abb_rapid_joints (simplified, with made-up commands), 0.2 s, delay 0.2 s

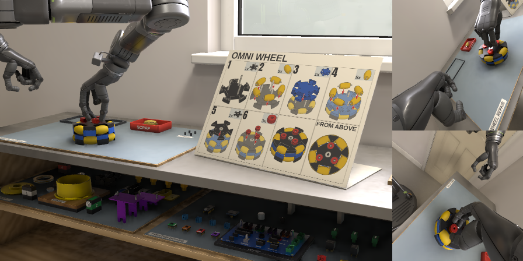R joints 95 44 -111 101 -64 41 130, 438 -103 84, 0 0 -100, 0 100 0, 22, tips 15 27 124, 24 65 125, 6 63 125, -10 43 56, -22 41 51. L joints 56 54 -58 128 51 -72 37, 423 153 135, -1 0 -100, -87 49 0, 14, tips 17 -27 106, 17 -67 108, 6 -44 74, -10 -40 66, -21 -39 60. Torso joints 252. Base. Camera -662 -1024 361, 86 47 -22, 48 -88 -1
T_ROB_R: MoveAbsJ [94.9,43.7,-110.6,100.7,-64.5,41.3,130.1], v10, fine, tool0;
T_ROB_R: g_MoveTo 22.0;
T_ROB_R: Set_thumb [15.5,26.6,124.2];
T_ROB_R: Set_index [24.1,64.7,125.1];
T_ROB_R: Set_middle [6.3,62.5,124.9];
T_ROB_R: Set_ring [-10.0,42.7,56.3];
T_ROB_R: Set_little [-21.8,41.2,51.5];
T_ROB_L: MoveAbsJ [56.3,54.5,-57.9,128.0,51.5,-72.5,37.0], v10, fine, tool0;
T_ROB_L: g_MoveTo 13.7;
T_ROB_L: Set_thumb [17.4,-26.6,106.4];
T_ROB_L: Set_index [17.1,-67.2,108.2];
T_ROB_L: Set_middle [6.4,-43.5,73.7];
T_ROB_L: Set_ring [-9.9,-40.3,65.8];
T_ROB_L: Set_little [-21.5,-38.8,59.6];
Set_torso [252.1];
Set_base [0.0,0.0,0.0];

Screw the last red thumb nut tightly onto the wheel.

T_ROB_R: MoveAbsJ [90.3,36.8,-103.2,87.8,-54.6,63.8,98.2], v300, fine, tool0;
T_ROB_R: g_MoveTo 30.5;
T_ROB_R: Set_thumb [15.5,23.4,124.2];
T_ROB_R: Set_index [24.1,68.4,125.1];
T_ROB_R: Set_middle [6.3,69.5,124.9];
T_ROB_R: Set_ring [-10.0,39.3,63.0];
T_ROB_R: Set_little [-21.0,39.6,58.7];
T_ROB_L: MoveAbsJ [56.3,54.5,-57.9,128.0,51.5,-72.4,36.9], v10, fine, tool0;
T_ROB_L: g_MoveTo 13.5;
T_ROB_L: Set_thumb [17.3,-26.7,106.3];
T_ROB_L: Set_index [17.0,-67.1,108.1];
T_ROB_L: Set_middle [6.4,-43.6,73.8];
T_ROB_L: Set_ring [-9.9,-40.4,65.9];
T_ROB_L: Set_little [-21.2,-38.7,59.6];
Set_base [0.0,-0.1,0.0];
